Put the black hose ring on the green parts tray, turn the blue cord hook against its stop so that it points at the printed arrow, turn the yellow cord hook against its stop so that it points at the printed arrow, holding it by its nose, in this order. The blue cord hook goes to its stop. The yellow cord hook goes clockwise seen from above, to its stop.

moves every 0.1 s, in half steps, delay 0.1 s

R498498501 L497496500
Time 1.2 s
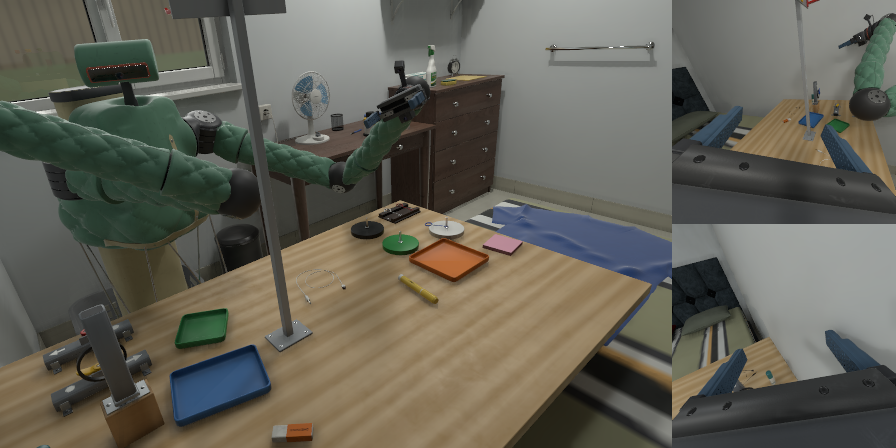C525 R353533366527529408404497471110e433577467 L525546490459507409417539541110e491623617

L497498500 B501503501
B505511502
B511522503
B515533505
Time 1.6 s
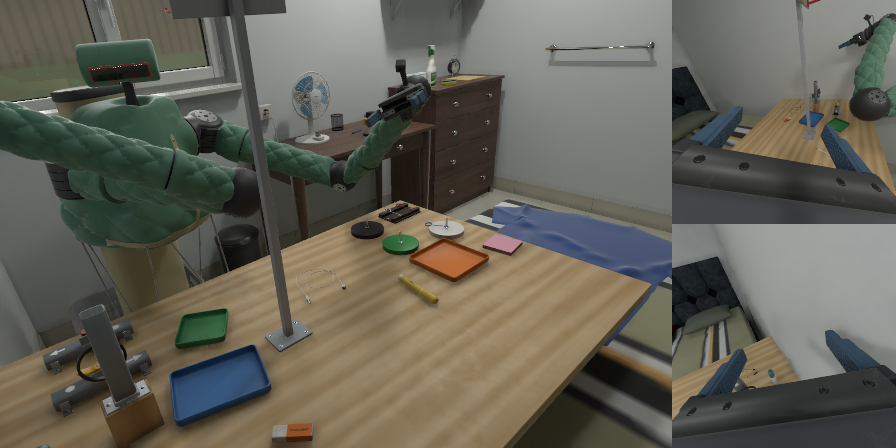C525 R356533367527529408404497471110e435577469 L527545492459507409417539540110e492623619

B519542507
L502498509 B522548507
B525554508
R492498499 B526557509
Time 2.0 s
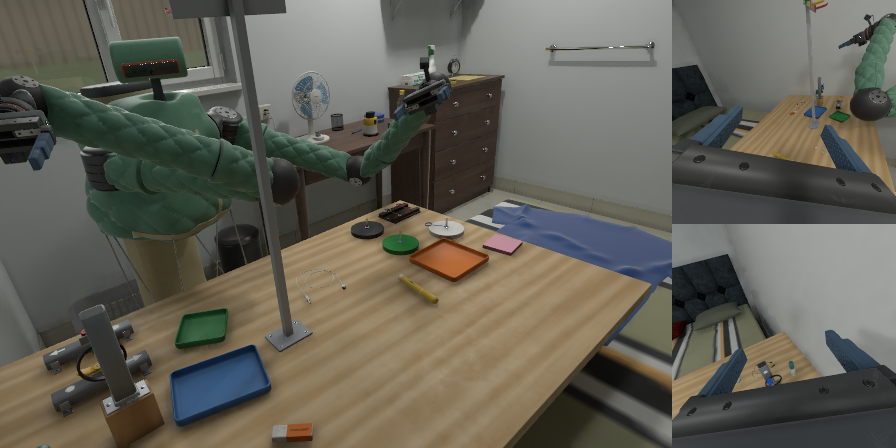C525 R379533382529529409405497469110e453577484 L547546510461507408416539539110e507623634

B526557510
B525556510
B524553509
B521545508
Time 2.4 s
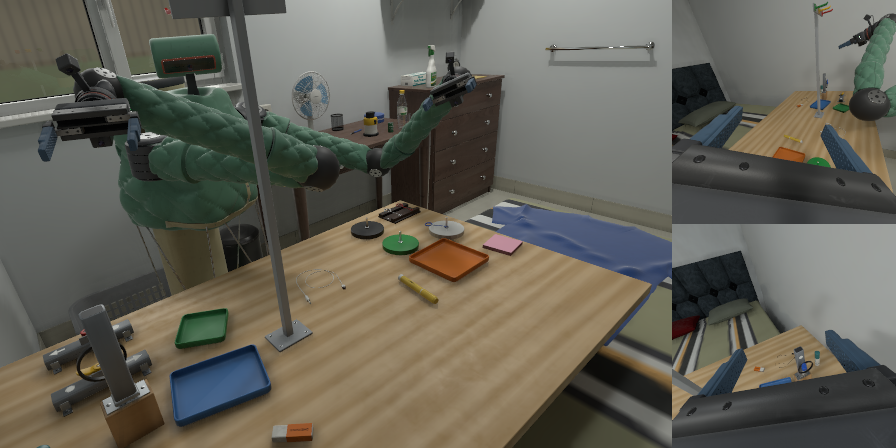C525 R406533401531529410406497466110e477577503 L570546534463507407415539536110e527623656

B517537506
B513528504
B508517503
hold
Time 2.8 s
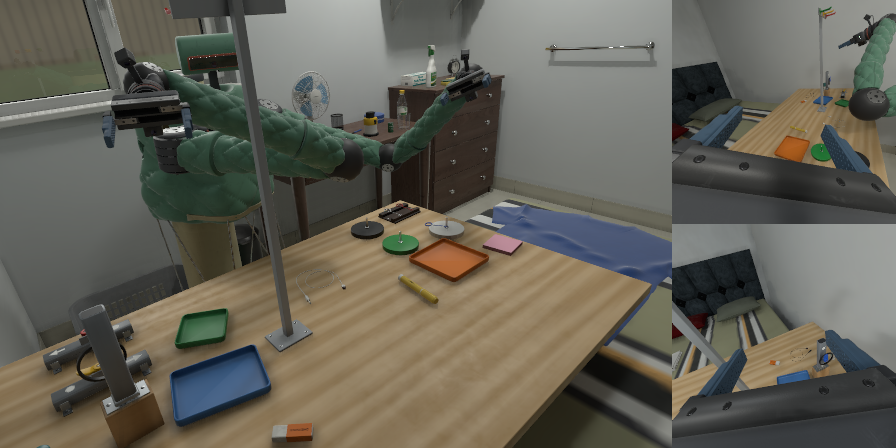C525 R421532413533529410406497465110e493577517 L584546548465507407415539535110e540623671

R495500497
hold
hold
hold
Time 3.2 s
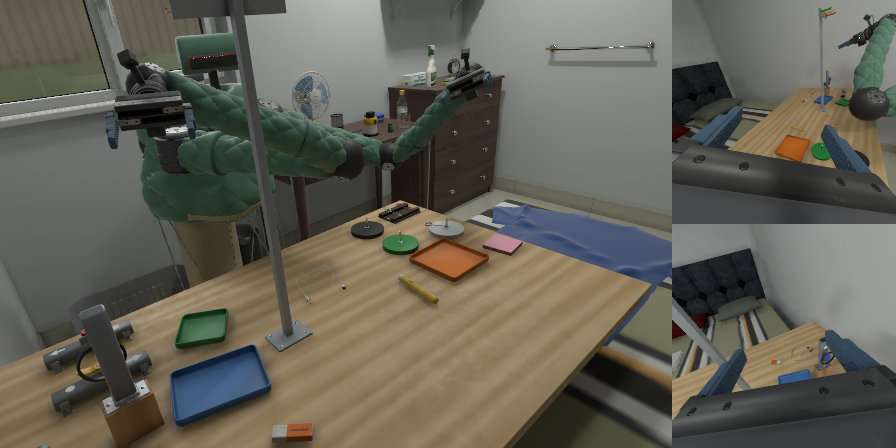C525 R422533413533529410407497464110e495577519 L584545548465507407415539535110e541623673

hold
hold
hold
R480518485504496502500
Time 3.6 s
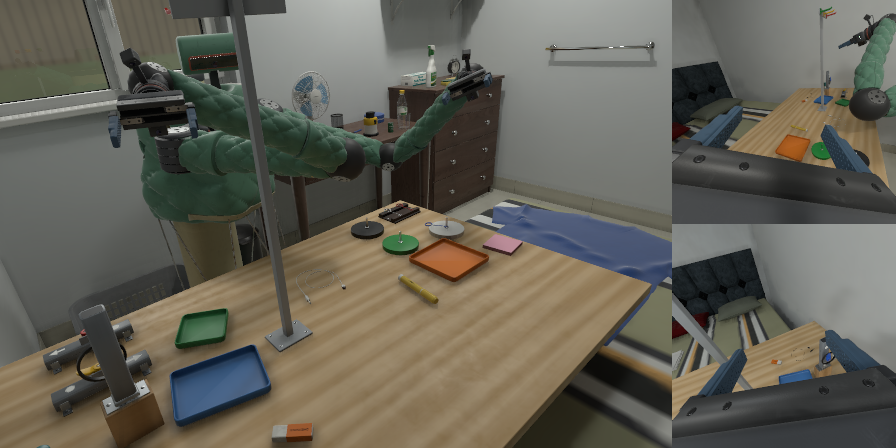C525 R422533413533529410407497465110e495577519 L585546548465507407415539535110e541623673

R465540469509492505485
R454562455512490506500
R450572450512488506500e472524436
R452576449512488506500e469532435
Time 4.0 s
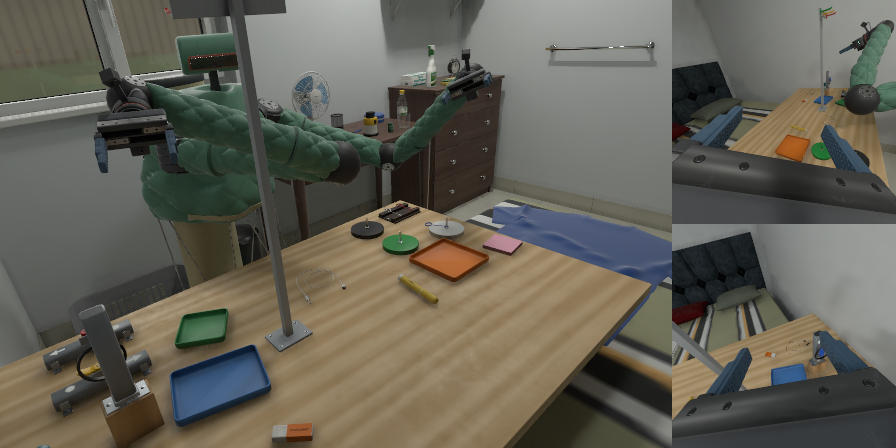C525 R413546404538538416410496457095e489577505 L584546548465507407415539535110e541623673

R454578449512490506500
R459582448511490504500
R460580450511490504500
R463580450511492504500e471546457
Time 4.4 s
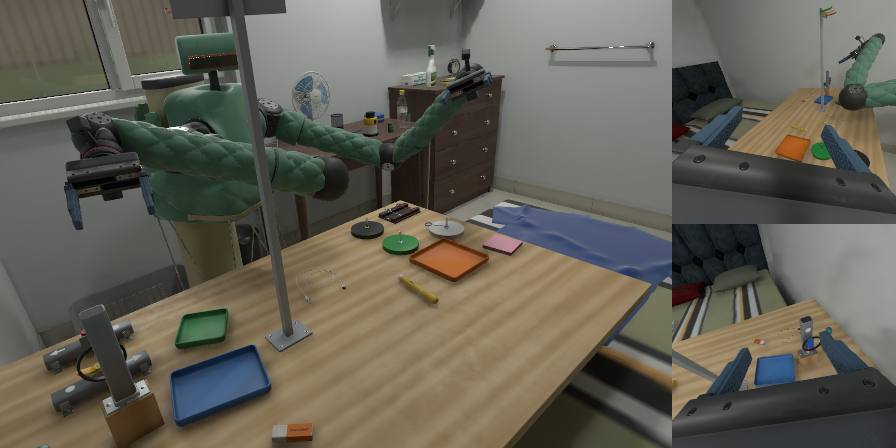C525 R406562393543545422413497451095e483581494 L584546548465507407415539535110e541623673

R464584449511490507500
R470582450511490507500
R474580452512488506500
R481576457512488506500
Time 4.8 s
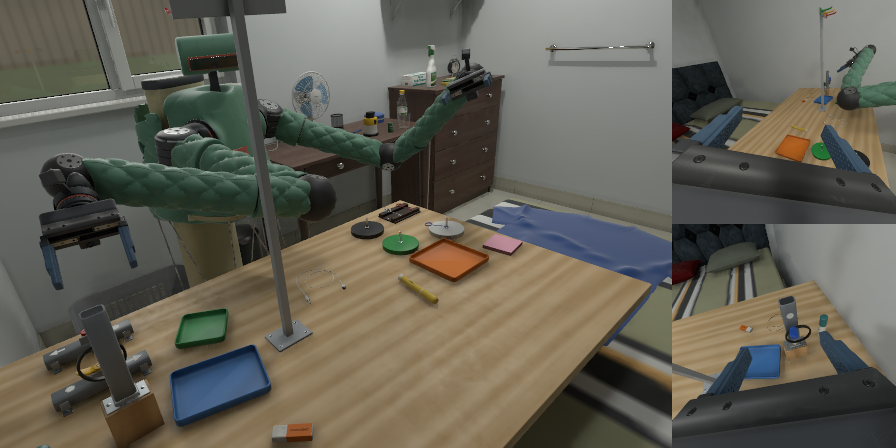C525 R399581382546554429417498444095e475589482 L584546548465507407415539535110e541623673

R487564462511490504500
R499546473510490502500e488510489
R503528485508492504500e502480499
R503510495e508480507
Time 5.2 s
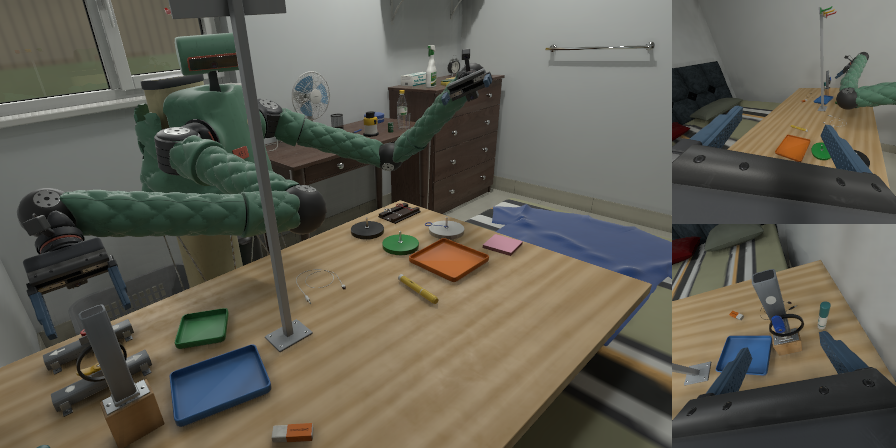C525 R397595373550561439423500437095e469590475 L584546548465507407415539535110e541623673

Re506498508
R500496503500500500500
hold
hold
